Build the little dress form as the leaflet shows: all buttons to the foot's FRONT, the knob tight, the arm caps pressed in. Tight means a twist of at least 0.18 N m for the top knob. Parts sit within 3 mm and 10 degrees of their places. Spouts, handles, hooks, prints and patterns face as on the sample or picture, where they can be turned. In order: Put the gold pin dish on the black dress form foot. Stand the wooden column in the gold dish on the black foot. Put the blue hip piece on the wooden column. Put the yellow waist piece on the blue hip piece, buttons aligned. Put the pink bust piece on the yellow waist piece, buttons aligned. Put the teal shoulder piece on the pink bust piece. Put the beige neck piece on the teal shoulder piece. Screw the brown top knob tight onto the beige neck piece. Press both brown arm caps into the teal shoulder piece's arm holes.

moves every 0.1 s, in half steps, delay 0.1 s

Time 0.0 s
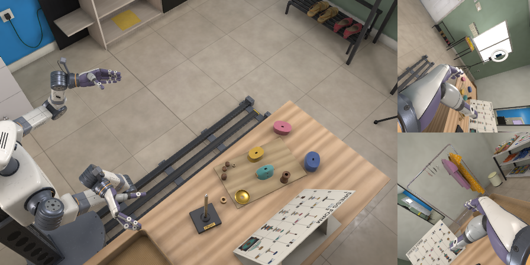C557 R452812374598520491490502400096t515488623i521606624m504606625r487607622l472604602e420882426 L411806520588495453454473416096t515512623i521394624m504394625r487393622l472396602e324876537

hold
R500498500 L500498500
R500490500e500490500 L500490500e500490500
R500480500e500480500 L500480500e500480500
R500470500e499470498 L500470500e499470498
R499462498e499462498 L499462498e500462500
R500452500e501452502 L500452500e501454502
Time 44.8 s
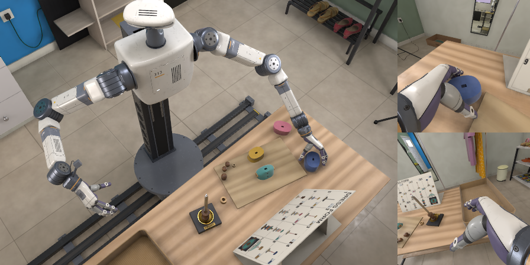C557 R417845401574564522529500404096t515488623i521606624m504606625r487607622l472604602e345821490 L649909470485576436403501524096t515512623i521394624m504394626r487394622l472395602e590822553

L500500500
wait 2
Lt500498501i500502501m500501500r500501500l500501501
Lt500483502i500516502m500512500r500512500l500509505
Li500515501
Li500511500m500511500r500511500l500508504
Lt500492499i500509499m500511499r500511500l501510503
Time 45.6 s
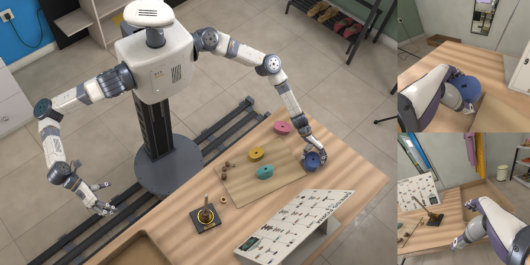C557 R417845401574564522529500404096t515488623i521606624m504606625r487607622l472604602e345821490 L649909470485576436403501524075t515497625i521409626m504405626r487405622l472404606e590822553

Lt500502500i500511500m500512500r500512500l501511502
Lt500504500i500499500m500512500r500511500l500508501
Lt501490500i500501500m500499500r500503500l500502500
Lt501473499i500507500r500499500
Lt502461495i500515499m500500499r500501500
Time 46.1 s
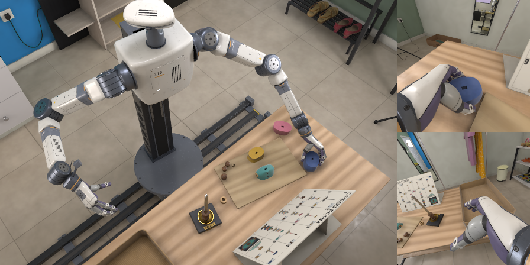C557 R417845401574564522529500404096t515488623i521606624m504606625r487607622l472604602e345821490 L649909470485576436403501524068t516497625i521414626m504414625r487416622l473415609e590822553

L499500498499500503500i500516499m500507499r500505499
Li499519498m500510499l500501500
L500500500t500468494
Lm500509499
Li500518499r501506500
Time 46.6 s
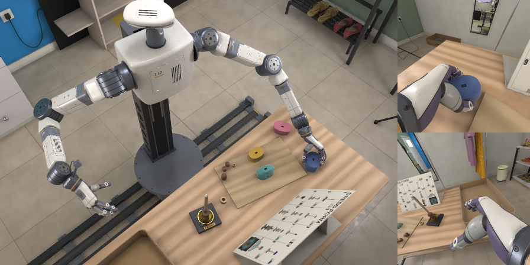C557 R417845401574564522529500404096t515488623i521606624m504606625r487607622l472604602e345821490 L649909470484575436403500524065t516493625i520414625m504412625r487414621l473416609e590821552

hold
hold
L500482500
L497462499
L486440492500504500500
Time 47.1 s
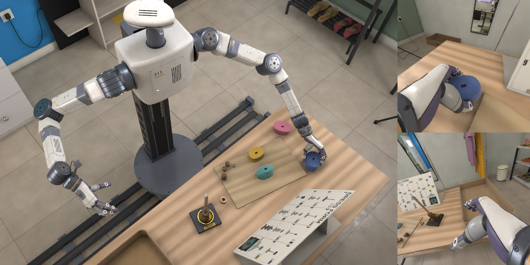C557 R417845401574564522529500404096t515488623i521606624m504606625r487607622l472604602e345821490 L649906470484575436403500524065t515493624i521413625m504412625r487414621l473416609e591820555

L467428485500508500500
L445426473500512500500
L430432464499514498500
L421436458499516498500
L418438457500516500500
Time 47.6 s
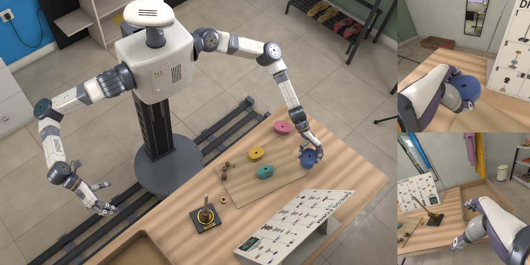C557 R417845401574564522529500404096t515488623i521606624m504606625r487607622l472604602e345821490 L635888463478576438406500534065t515493624i521413625m504412625r487414621l473416609e591817568

L417438458498518501500e509476511
L417440458498518501500
L417440458500518500500
L417442458500520500500
L417442455500520500500
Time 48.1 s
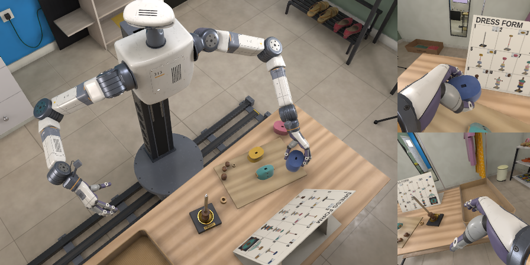C557 R417845401574564522529500404096t515488623i521606624m504606625r487607622l472604602e345821490 L613872452469576442412501548065t515493624i521413625m504412625r487414621l473416609e593813570

L416444457501520502500t499468495m501508499
L416446457500520500500
L416446457498520501500
L416448457498518501500e506496465
L413450456500520500500
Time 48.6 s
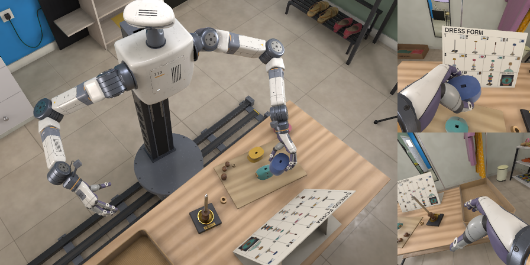C557 R417845401574564522529500404096t515488623i521606624m504606625r487607622l472604602e345821490 L591858441459576449422500562065t514493624i521414625m504412625r487413622l473416609e594812563

L412450454500520500500
L413452456500520500500
L412452454500520500500
L412454454500520500500t502468495
L411456453500520500500e496502434
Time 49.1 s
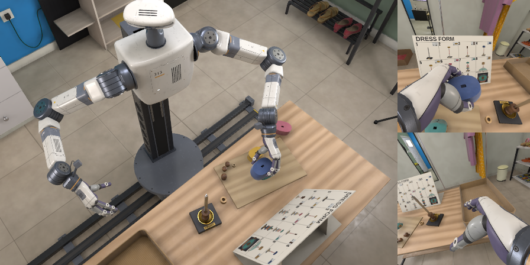C557 R417845401573564522529500404096t515488623i521606624m504606625r487607622l472604602e345821490 L567846429451576457434501575065t514493624i521414625m504412625r487413622l473416609e594813550

L411456453500520500500e494498431
L411456453498520501500e489498427
L409458454498520501500e485498424
L409462454500518500500
L409466454500518500500
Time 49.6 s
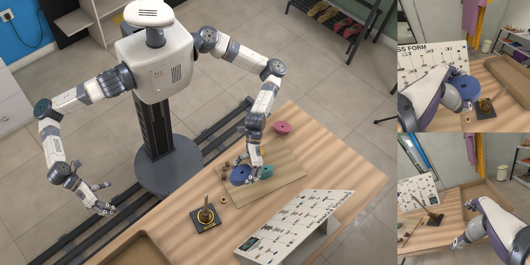C557 R417845401573564522529500404096t515488623i521606624m504606625r487607622l472604602e345821490 L543835417444576466449501586065t514493624i521414625m504412625r487413622l473416609e591813530

L412476454500516500500
L416486457500512500500
L419496459499510498500
L423502461497508499500e463502438
L434504466500506500500e466504450
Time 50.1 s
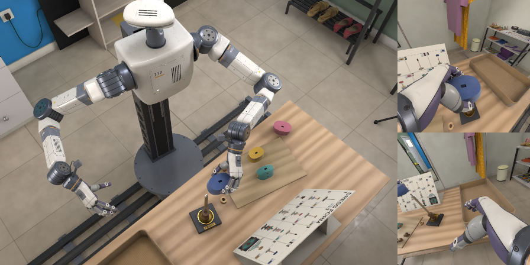C557 R417845401573564522529500404096t515488623i521606624m504606625r487607622l472604602e345821490 L521833406441576472459501591065t514493624i521414625m504412625r487413622l473416609e582814512

L446506475500504500500e470504460
L462510481
L475512487
L487508494t503467495
hold
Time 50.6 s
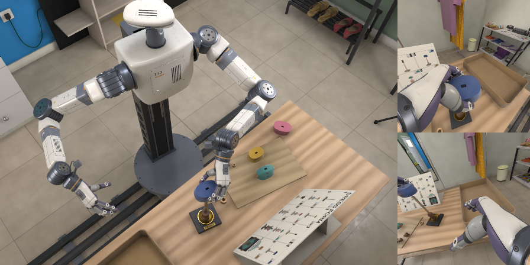C557 R417845401574564522529500404096t515488623i521606624m504606625r487607622l472604602e345821490 L511835401440576474461501592065t514493624i521414625m504412625r487413622l473416609e576816505

hold
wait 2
L500500500
L500504500
L501506502503502501500
L501510502
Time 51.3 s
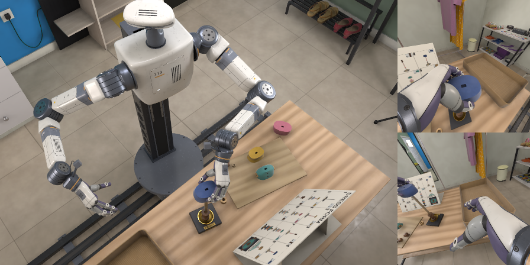C557 R417845401574564522529500404096t515488623i521606624m504606625r487607622l472604602e345821490 L511836401440576474461501592065t515493624i521413626m504412625r487414622l473416609e576816505

L503510501
L500512500
L500510500
L498510501
L500510500
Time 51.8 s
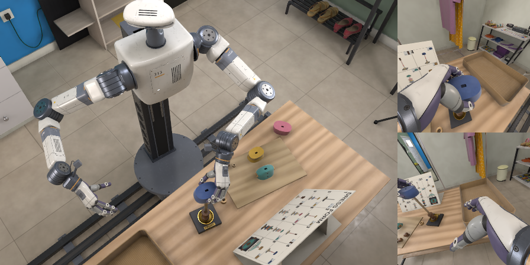C557 R417845401574564522529500404096t515488623i521606624m504606625r487607622l472604602e345821490 L512839401440576475461500592065t515493624i521413626m504412625r487414622l473416609e575817505

L500512500
L500512500t501468495
L500510500
L500510500
hold
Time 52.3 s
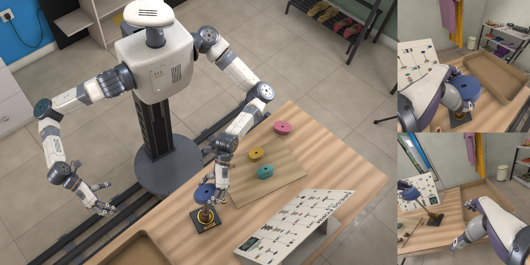C557 R417845401574564522529500404096t515488623i521606624m504606625r487607622l472604602e345821490 L511842401440576475461500592065t515493624i521413626m504412625r487414622l473416609e575819506

hold
hold
L501524502
L501552502
L500584500e487534513
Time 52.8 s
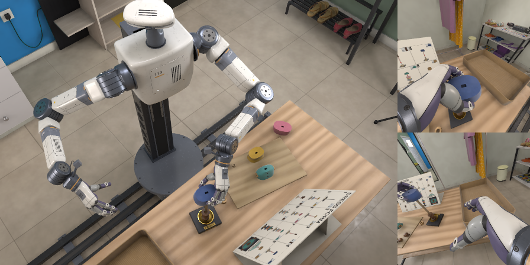C557 R417845401574564522529500404096t515488623i521606624m504606625r487607622l472604602e345821490 L511848401440576475461500592065t515493624i521413626m504412625r487414622l473416609e574822507

L500600500e483538513
L500610500e476542515
L501610502e474542514
L501602502e473538510
L501592502e474532507
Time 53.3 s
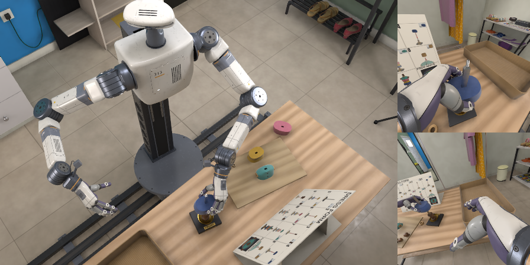C557 R417845401574564522529500404096t515488623i521606624m504606625r487607622l472604602e345821490 L512875401440576475462500592065t515493624i521413626m504412625r487414622l473416609e568832510

L500568500t500467495e479522504
L500544500e485514502
L500520500e493508500
Le498504501
hold
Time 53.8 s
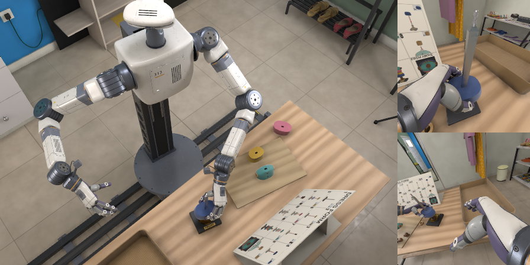C557 R417845401574564522529500404096t515488623i521606624m504606625r487607622l472604602e345821490 L511886401440576475461500592065t515493624i521414626m504412625r487413622l473416609e565835511

hold
L500500500t500475497i499513499m500506499r501505500
L500502500t500492500i500504500m500502500r500502500
Lt500501500i500499500m500499500r500499500l500499500
L504502502t500503500i500497500m500497500r500497500l500497500
L520492509t500504500i500495500m500495500r500495500l501497500
L542480518t500513499i500489500m500488500r500488500l500489497
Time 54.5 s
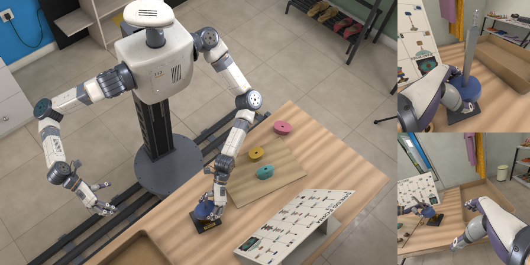C557 R417845401574564522529500404096t515488623i521606624m504606625r487607622l472604602e345821490 L513885402440576475461500592072t515497624i521410625m504409625r488410622l473413609e566835511

L566464529t500510500i500491500m500493500r500491500
L579456538499504498500t500505500i500496500e569450537
L574460545500514493500t500499500l500497499
L557472552501526487500l500498499
L532486551502532485500
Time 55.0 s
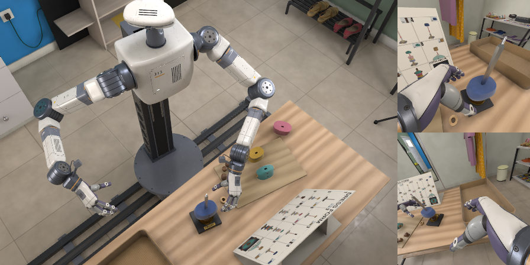C557 R417845401574564522529500404096t515488623i521606624m504606625r487607622l472604602e345821490 L530877412442579480470502595088t515505624i521402626m504401625r487401622l472402606e582822520

L516494544501534483500l500499500
L505500542503536482500
L503502543503536482500
L503504543502536485500
L503504543501536483500
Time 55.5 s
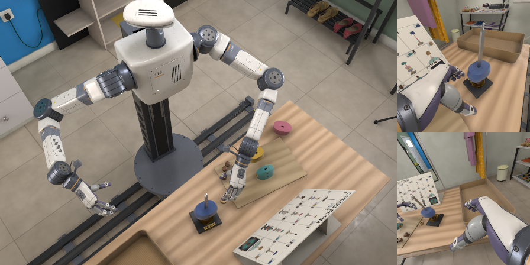C557 R417845401574564522529500404096t515488623i521606624m504606625r487607622l472604602e345821490 L533877425452588498501503600088t515505624i521402626m504401625r488401622l472401605e588812522

L504504540499536484500
L504504540499538484500
L505504542498538485500
L505504542496538486500
L505506542496538486500
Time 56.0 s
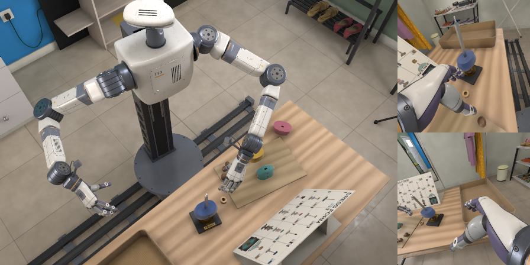C557 R417845401574564522529500404096t515488623i521606624m504606625r487607622l472604602e345821490 L535878436466594510534502594088t515505624i521402626m504401625r488401622l472401605e590810526

L509506540494538487500
L509506540495536489500e507494515
L509506540494538490500e506496513
L510506539494538490500e506498513
L513506539495538492500e504500514
